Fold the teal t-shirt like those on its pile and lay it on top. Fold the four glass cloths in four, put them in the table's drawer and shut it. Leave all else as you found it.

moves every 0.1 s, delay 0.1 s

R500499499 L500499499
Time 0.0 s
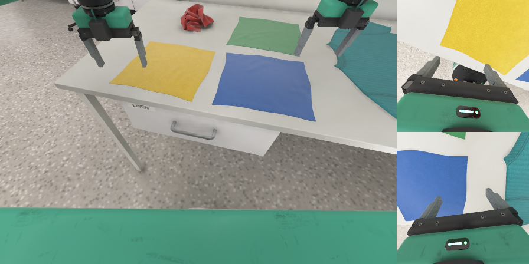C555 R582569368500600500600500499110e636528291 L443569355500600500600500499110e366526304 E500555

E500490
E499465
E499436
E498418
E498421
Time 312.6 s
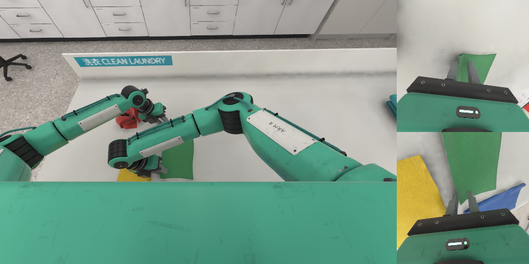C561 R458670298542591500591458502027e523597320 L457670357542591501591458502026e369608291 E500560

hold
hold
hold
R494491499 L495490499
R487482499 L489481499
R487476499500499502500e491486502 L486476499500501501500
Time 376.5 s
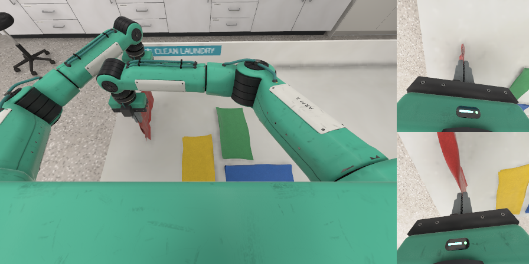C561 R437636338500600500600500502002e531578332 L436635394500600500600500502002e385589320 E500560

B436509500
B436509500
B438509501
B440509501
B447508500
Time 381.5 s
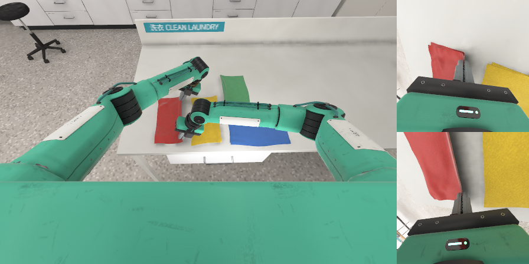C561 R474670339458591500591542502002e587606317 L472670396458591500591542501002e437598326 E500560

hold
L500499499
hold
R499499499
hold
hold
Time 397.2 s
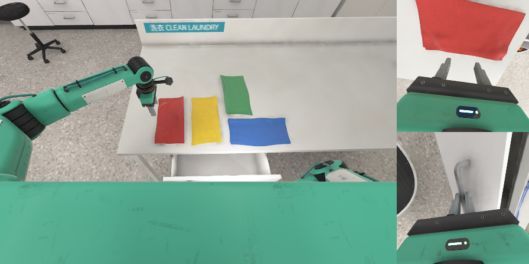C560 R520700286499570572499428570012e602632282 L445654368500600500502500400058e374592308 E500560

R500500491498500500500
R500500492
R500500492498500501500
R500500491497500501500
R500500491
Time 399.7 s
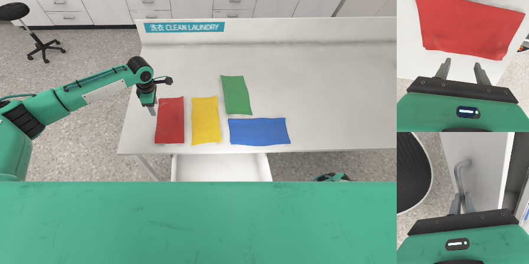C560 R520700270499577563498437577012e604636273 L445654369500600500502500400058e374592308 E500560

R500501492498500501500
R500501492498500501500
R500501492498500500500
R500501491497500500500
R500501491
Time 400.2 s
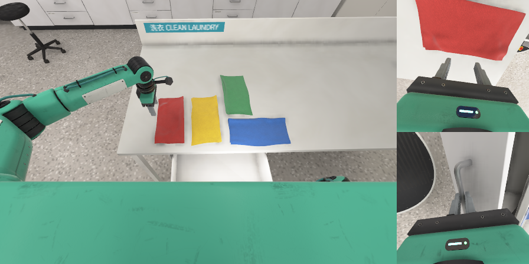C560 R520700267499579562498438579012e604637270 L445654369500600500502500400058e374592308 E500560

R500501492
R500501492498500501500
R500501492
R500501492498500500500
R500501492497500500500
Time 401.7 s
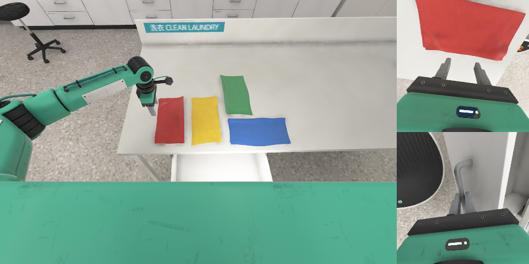C560 R521700257499583556498444583012e604638265 L445654369500600500502500400058e374592309 E500560

R500501491e499500502
R500501492498500500500e499500502
R500501492498500500500
R500501492497500500500
R500501491
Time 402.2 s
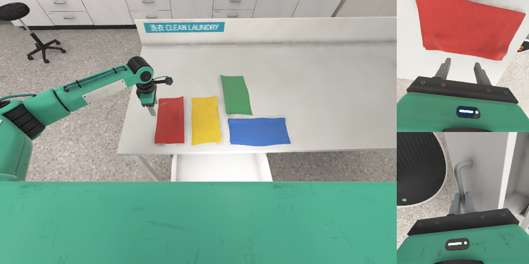C560 R521700254499584554498446584012e604639265 L445654369500600500502500400058e374592308 E500560

R500501492498500501500
R500501492498500501500
R500501492
R500501492497500500500
R500501492
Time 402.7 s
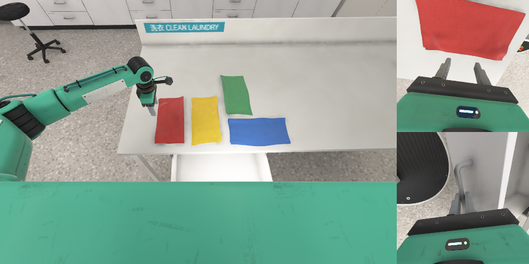C560 R521700251499585552498448585012e604639263 L445654369500600500502500400058e374592309 E500560

R500501492498500501500
R500501491498500501500
R500501491497500501500
R500501492
R500501493498500500500
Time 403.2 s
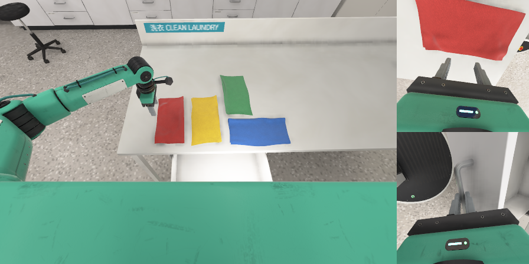C560 R521700247499587549498451587012e604640262 L445654369500600500502500400058e374592309 E500560

R500501492498500500500e503501493
R500501492498500500500e504501490
R500501491498500500500e504500491
R500501492497500501500e504499492
R500501492e503500493
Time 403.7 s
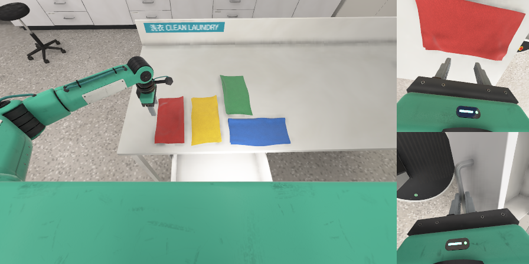C560 R521700244499588547498453588012e605640258 L445654369500600500502500400058e374592309 E500560

R500501492498500500500
R500501492498500500500
R500501492498500500500
R500501492498500500500
R500501492498500500500
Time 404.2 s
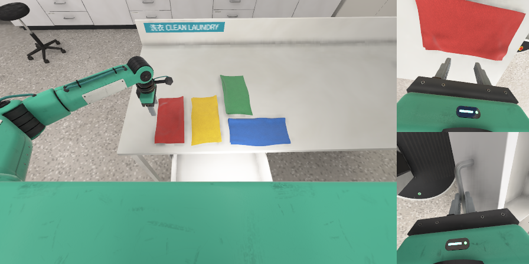C560 R521700240499589545498455589012e605641255 L445654369500600500502500400058e374592309 E500560

R500501493498500500500
hold
hold
R500500499500500500500
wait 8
R500500499500500500510
hold
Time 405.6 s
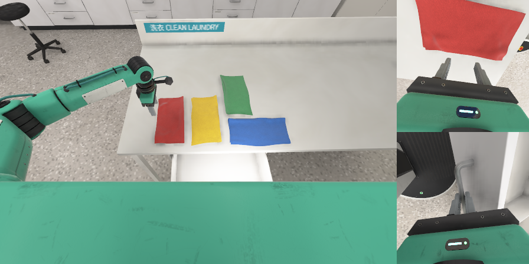C560 R521700239499590544498456590012e605641254 L445654369500600500502500400058e374592309 E500560

hold
hold
R500499500500500500510
hold
hold
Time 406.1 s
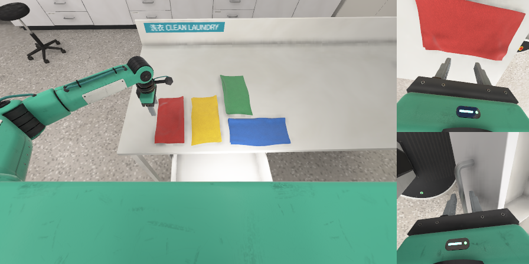C560 R521700239499590544498456590032e605641254 L445654369500600500502500400058e374592309 E500560

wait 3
R501500499
R501501499499500501500
hold
hold
R503493496498500500500
R507486492496500499500
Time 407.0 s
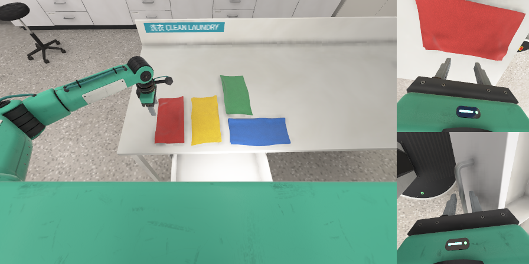C560 R521700239499590543498457590032e606640254 L445654369500600500502500400058e374592309 E500560

R512478493496500499500
R515472495497500500500
R516468499500501500500e520489490
R515467503504500500500e522488478
R512469508507500500500e521488473
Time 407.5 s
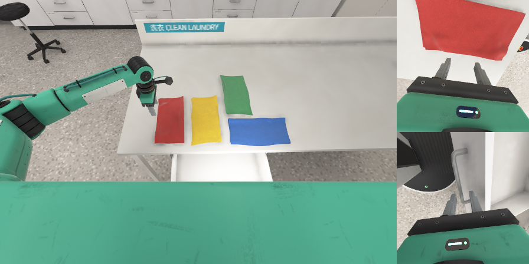C560 R527689236499593538498462593032e614636252 L445654369500600500502500400058e374592309 E500560

R509472514509500500504e517489476
R504481521507500500500e510493492
R499489527504500500500e503497508
R496492534502500500500e499499517
R494494537502500500505e498499521
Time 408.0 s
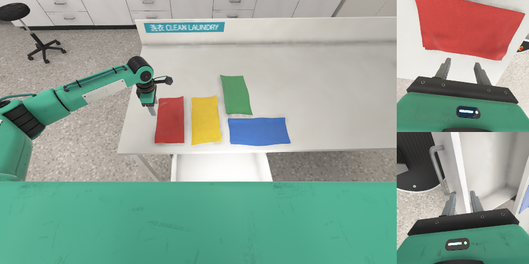C560 R531675246499588548498452588036e621631245 L445654369500600500502500400058e374592309 E500560

R493495536500500500500e496499522
R493494533498500500500e496499522
R492494531495500500500e494499522
R490495530493500500504e492500523
R488495529492500500500e490501524
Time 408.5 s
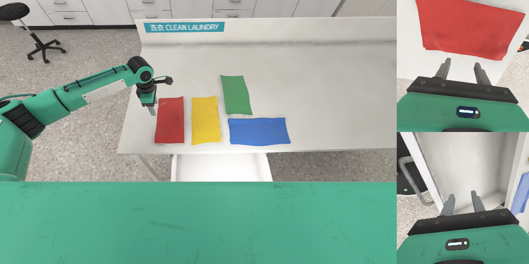C560 R527672266499589545498455589041e619631256 L445654369500600500502500400058e374592309 E500560

R487495529492500500500
R486495529492500500500
R485495528492500500504
R484495527492501500500
R483495526493500500500
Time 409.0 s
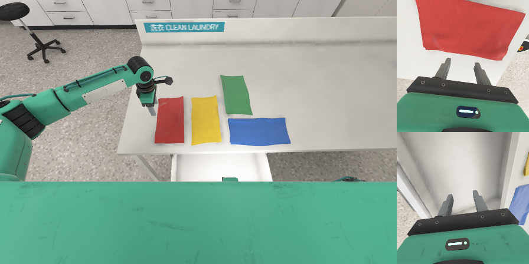C560 R520669282500595530498470595049e612632269 L445654369500600500502500400058e374592309 E500560

R486496521494500500500
R491497514496500500500
R495498506
hold
hold
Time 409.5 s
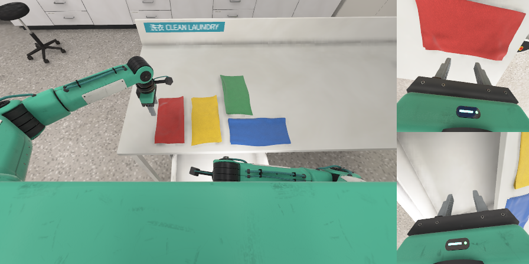C561 R514668292500598521498479598049e605633277 L445654368500600500502500400058e374592308 E500560

hold
R498496507499500500503
R494492515498500500505
R490489523497500500500
R488488528496501500503 L499499499
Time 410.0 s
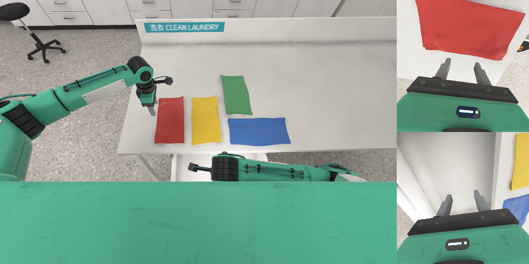C560 R512666296500598520498480598054e603633279 L445654369500600500502500400058e374592309 E500560

R487487530496501500500
R487488530496500500500e484492525
R486490530497500500500e487484532
R485492530497500501503e489478536 L501499499500501501500
R485495530496500501500e487482529
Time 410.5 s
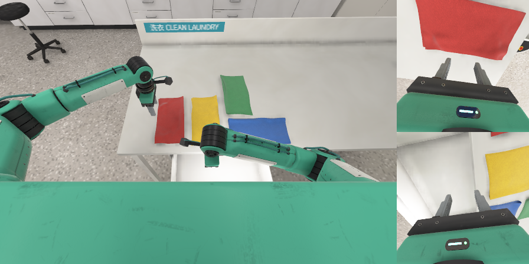C560 R505660312500599512499488599057e594629293 L445654368500600500502500400058e374592308 E500560

R485497530497500500500 L500500499500500500500
R484499530498500500500 L500500498
R482499529498500500500 L500501498
R481499529498500500500 L501501499
R481499530498500501500 L501502499
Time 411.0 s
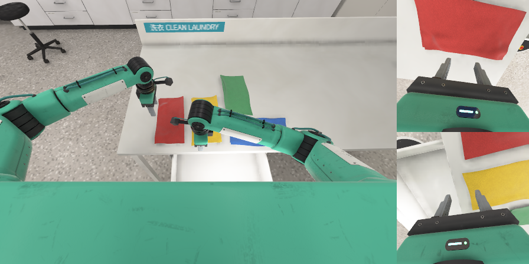C561 R496659328500600506498494600060e584623305 L445654368500600500502500400058e374592308 E500560

R482499531498500501500 L501503498
R482499530498500500500 L502504498
R482499529498500500500 L502504498
R484499530 L501504498
R485501530499500501500 L502506498
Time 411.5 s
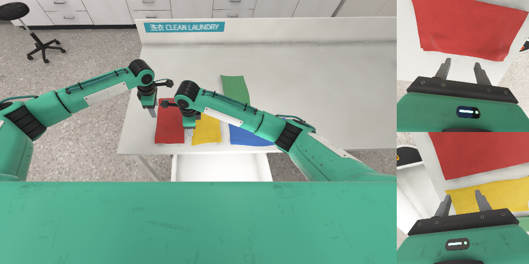C561 R485659346501600501498499600060e571618313 L445657368500600500502500400058e374593308 E500560

R486504530 L503508498
R488508530 L502510498
R488511530 L502512498
R491510524 L503510498
R495507515 L503506498
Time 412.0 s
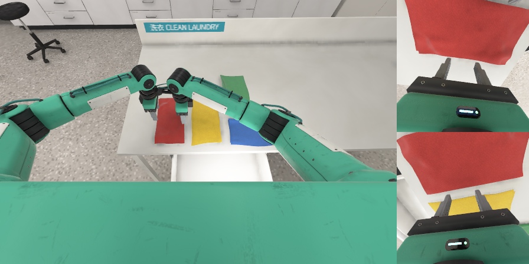C561 R476663364500600499498501600060e558613318 L446662367500600500502500400058e376596307 E500560

R498503507 L502503498
hold
hold
hold
hold
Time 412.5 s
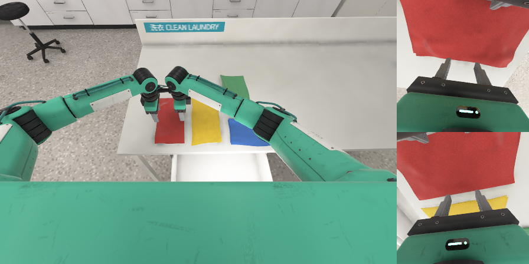C561 R475665368500600500498500600060e555612319 L447664367500600500502500400058e376597307 E500560

hold
R502498499
hold
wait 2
R500503498 L502502499
R499507497 L502507499
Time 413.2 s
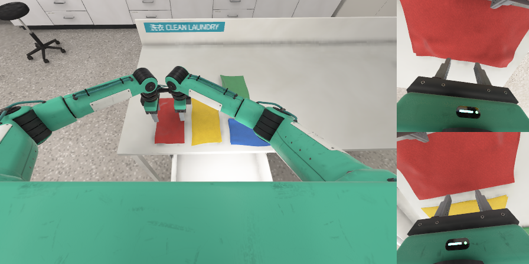C561 R475665368500600500498500600060e555612319 L446664367500600500502500400058e376597307 E500560

R498512496 L503511498
R497513496 L503513498
R497511497 L502511498
R498507498 L502507498
R500503498 L502503498
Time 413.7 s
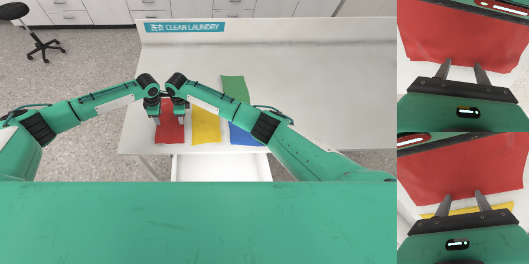C561 R473671367500600500498500600060e553614317 L447670366500600500502500400058e378599307 E500560

hold
hold
hold
R501500499 L501500500
R501501499 L501501499
R501502499 L501502499
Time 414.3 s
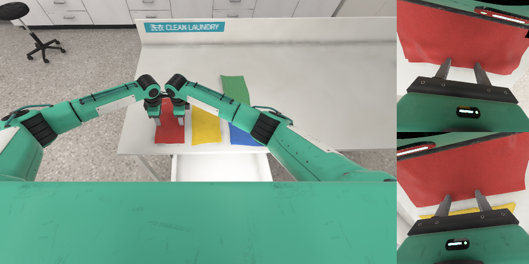C561 R473672367500600500498500600060e553614317 L448672366500600500502500400058e378600307 E500560

R500502499 L500502499
R500503499 L500502499
R501503499 L501503499
hold
hold
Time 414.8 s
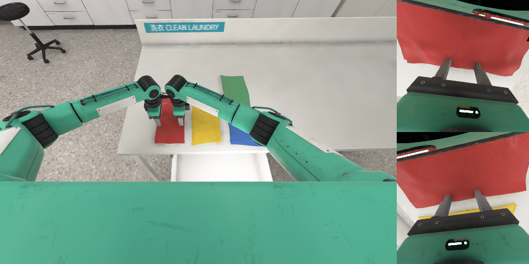C560 R473673367500600500498500600060e552615317 L448673367500600500502500400058e378601307 E500560

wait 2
R501503499500501499494 L500502499500500500496
hold
R501502499500500500500
hold
R502503499500500500494 L501502499500500500494
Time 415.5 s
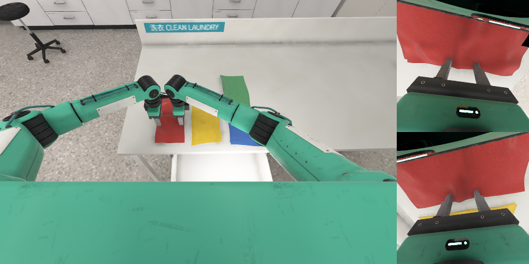C560 R473673367500600500499500600054e552615317 L448673367500600500502500400055e378601307 E500560

hold
hold
R502502499
R502502499500500500495 L500503499500500500494
R502503499
L500502499
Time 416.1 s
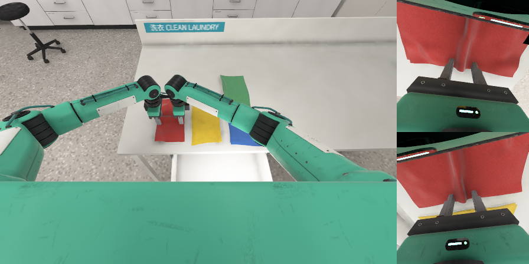C560 R473673367500600500499500600044e552615317 L448673367500600500502500400043e378601307 E500560

hold
R502503499500500500494 L500502499500500500494
hold
hold
hold
R502502499500500499494 L501503499500500500495
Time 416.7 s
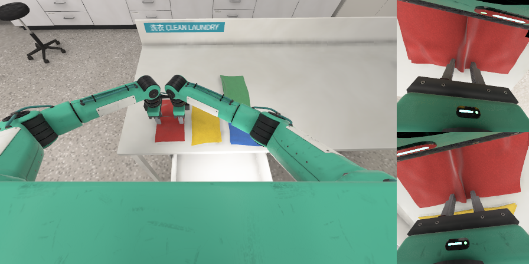C560 R473673367500600500498500600038e552615317 L448673367500600500502500400037e378601307 E500560

hold
R501503500 L500502499
hold
R502503499500500500495 L501502499500500500494
hold
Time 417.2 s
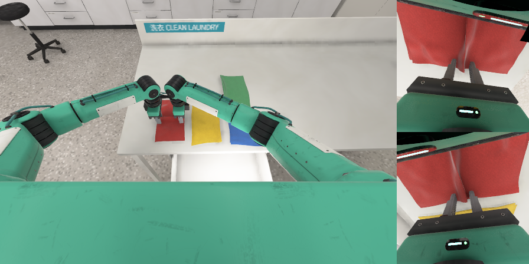C560 R473673367500600500498500600032e552615317 L448673367500600500502500400033e378601307 E500560

L501503499
hold
R502502499500501500494 L500502499500500500494
hold
R502503500
hold
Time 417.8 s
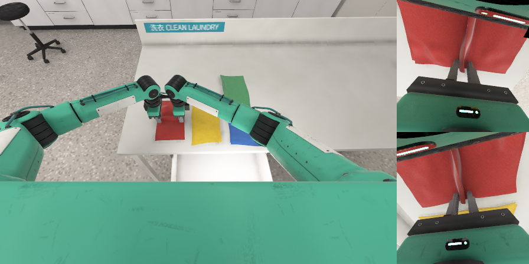C560 R473673367500600500499500600022e552615317 L448673367500600500501500400021e378601307 E500560

R502503499500500500494 L500503499500500500494
hold
hold
L501502499
R502503499500500499494 L501502499500500501494
hold
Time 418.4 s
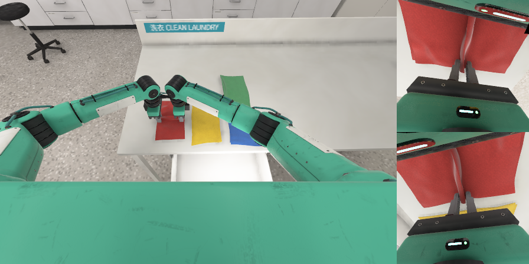C560 R473673367499600500499500600016e553615317 L448673367501600500501500400016e378601307 E500560

L500503499
hold
R501502499500500500497 L500502499500500500496
hold
R502503499
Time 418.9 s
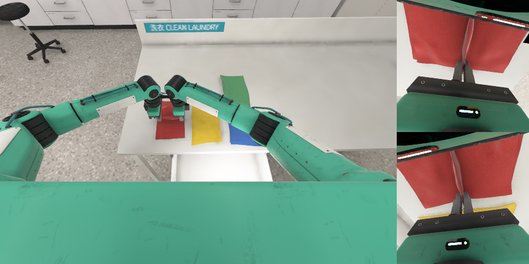C560 R473673367500600501499499600006e552615317 L448673367500600500501500400005e378601307 E500560

L501503498
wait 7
L500502498
hold
L501503499
hold
hold
hold
hold
L501502499
hold
hold
hold
hold
L501503498
hold
hold
hold
L500502499
hold
L501503499
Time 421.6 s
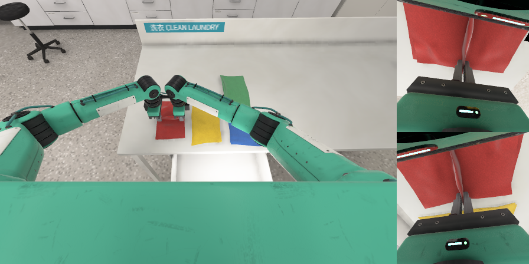C560 R473673367500600501499499600006e552615317 L448673367500600501501501400005e378601307 E500560

hold
hold
hold
hold
hold
L501502499
hold
hold
hold
hold
L501503498
hold
hold
hold
hold
L500502499
hold
L501503499
hold
hold
hold
hold
hold
L501502498
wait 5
R501495500 L500494499499499499500
R501486500499500501500 L500485499
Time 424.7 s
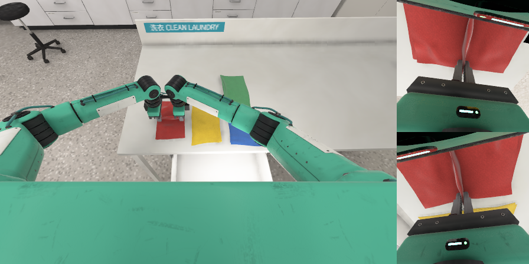C560 R473673367500600501499499600006e552615317 L448673367500600501501501400005e378601307 E500560

R501474499 L500475499500500498495
R502467498500500502500 L501468498500500498500
R502464498 L501464498500500498500
R503462498500500502500 L502462498
R503463497 L503462497500500499500
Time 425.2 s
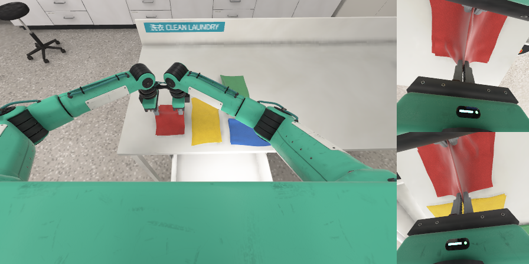C561 R473657367497600500499500600006e555612319 L448657366504600500502500400004e375596306 E500560

R504466495500500501500 L504466495
R505472493 L505473494500500499500
R508480491 L507479492
R512486487 L512485487
R518488481e523496501 L518488481
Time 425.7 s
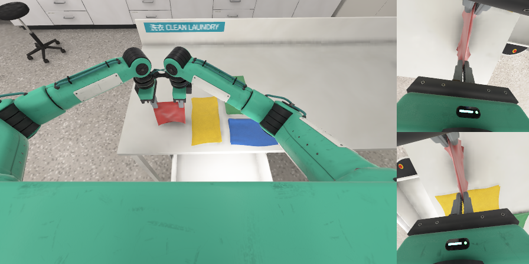C561 R476643364496600500499500600006e560608321 L450643364505600500502500400004e372591307 E500560

R523490475e534489504 L523490476
R526491472e538485505 L526491473e508500506
R527493471e539483503 L527493470
R527495470499500501500e536488499 L527495470
R525497471e531497493 L526497472
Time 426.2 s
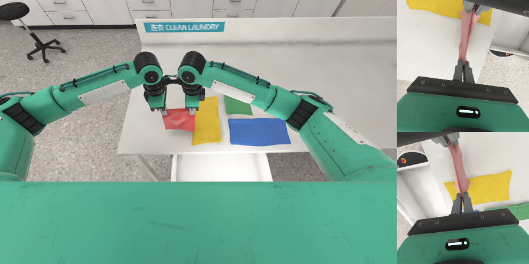C561 R487638351496600501499499600006e577602322 L462637350505600500502500400004e375591310 E500560

R524499472e527501491 L525499473
R524500471e529494493 L525500471
R525501470e530491493 L525502470
R525502470 L525502471
R524504471 L524503471
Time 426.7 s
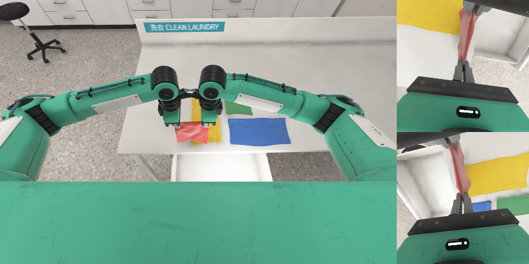C561 R503638334495600500499500600006e595600318 L477638334505600500502500400004e383595313 E500560

R521505472 L522504473
R518505475 L519505475
R513507479500500499500 L514507479
R509511482501500499500 L510511482
R507520485502500500500 L507519485502500499500
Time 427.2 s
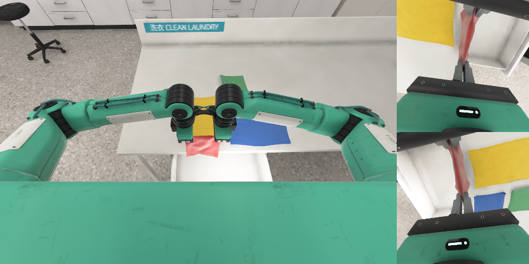C560 R512641321495600500499500600006e606602311 L487641321505600500502500400004e392601316 E500560

R505528487502500500500 L504528487503500499500
R504533490503499500500 L503533490503500500500
R502535494503500500500 L502535493503500500500
R501534496503500500500 L501534496503500500500
R500532497503500500500 L499533498503500500500
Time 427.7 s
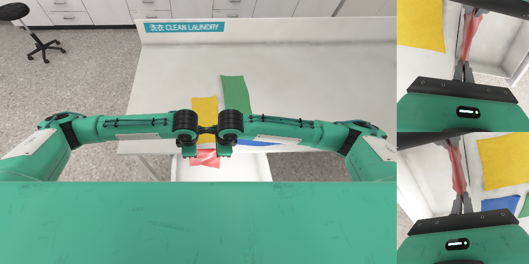C560 R515657316495600504499495600006e610608303 L489656316505600504502504400004e394610311 E500560

R500531498503500500500e500515486 L499532498503500500500
R500531499503500500500 L500531498503500500500
R500524499 L500524499503500500500
R500517499502500500500 L500516499
R500508499 L500508500
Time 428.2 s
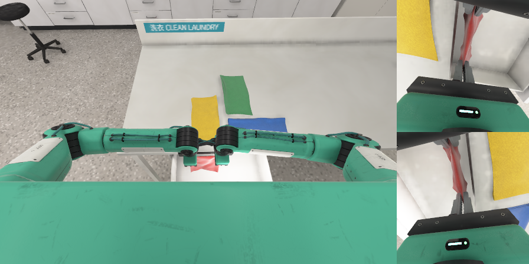C560 R515675316495599509499491600006e610615297 L489674315505599509502509400004e394616306 E500560

hold
R500499499
hold
hold
L499499499
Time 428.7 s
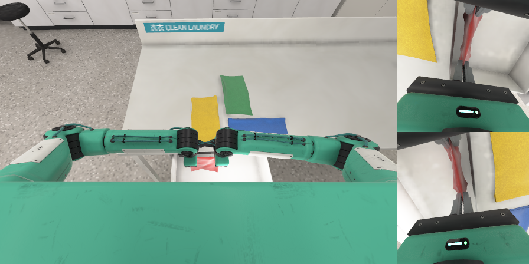C560 R515676315495599510499490599006e610616296 L489676315505599510502509400004e394617305 E500560

R499499500 L499499499501500500500
hold
R499499499
hold
hold
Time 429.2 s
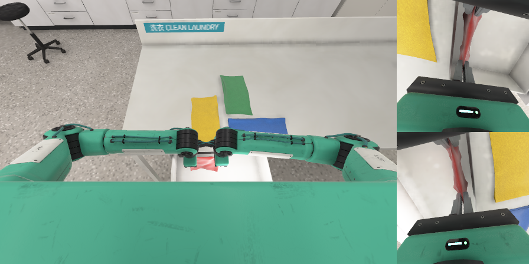C560 R514676316495599510499490599006e610616296 L489676315505599510502510401004e394617305 E500560

hold
hold
hold
hold
hold
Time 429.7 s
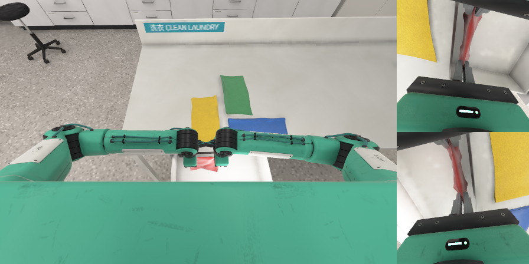C560 R514676316495599510499490599006e610616296 L489676315505599510502510401004e394617305 E500560

hold
hold
R500501500503500500500 L500501499504500500500
R500503500507500500500 L500503499508500500500
R500504499511500500500 L500504499511500500500
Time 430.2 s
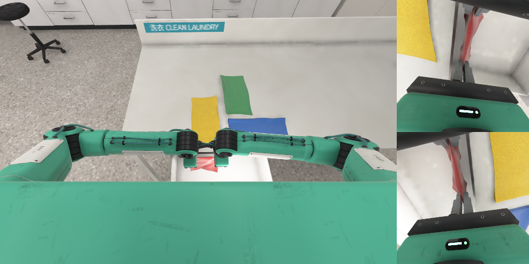C560 R514677316495599513499486599005e610616296 L489676315505599514502514401004e394617305 E500560

R500505499514500500500 L500504499514500500500
R500505499515499501500 L500505499515500500500
R499505499515499501500 L499505499515500500500e502505497
R500504500515500500500 L499505499515500500500
R500504499515500500500 L500504499514500500500
